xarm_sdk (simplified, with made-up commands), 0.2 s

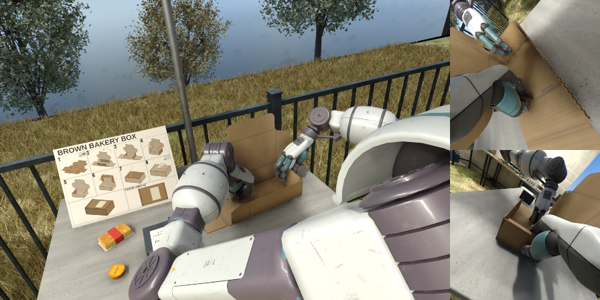R 740 -116 38, 0 18 -98, -3 98 18, 10, tips 23 68 149, 30 97 155, 6 98 154. L 750 131 20, 25 23 -94, -13 97 20, 13, tips 21 -50 153, 31 -65 146, 3 -102 148. Base. Camera -52 454 722, 82 -30 -49, -40 -91 -10
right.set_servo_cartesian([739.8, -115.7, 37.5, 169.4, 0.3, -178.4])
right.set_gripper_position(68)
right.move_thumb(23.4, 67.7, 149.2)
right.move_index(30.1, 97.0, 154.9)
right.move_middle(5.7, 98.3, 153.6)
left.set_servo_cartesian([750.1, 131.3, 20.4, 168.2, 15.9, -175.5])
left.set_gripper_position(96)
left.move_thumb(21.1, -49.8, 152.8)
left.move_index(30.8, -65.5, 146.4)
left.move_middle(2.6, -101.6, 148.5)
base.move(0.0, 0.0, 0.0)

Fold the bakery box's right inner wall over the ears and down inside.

right.set_servo_cartesian([743.0, -106.0, 33.4, 173.2, 0.0, -177.9])
right.set_gripper_position(0)
right.move_thumb(23.4, 74.7, 146.2)
right.move_index(29.9, 89.2, 153.9)
right.move_middle(5.7, 99.3, 153.6)
left.set_servo_cartesian([748.8, 134.1, -4.5, 167.6, 14.3, -176.1])
left.set_gripper_position(0)
left.move_thumb(30.3, -65.0, 147.8)
left.move_index(29.5, -51.0, 138.5)
left.move_middle(2.7, -113.1, 151.1)
base.move(0.0, -0.1, 0.0)
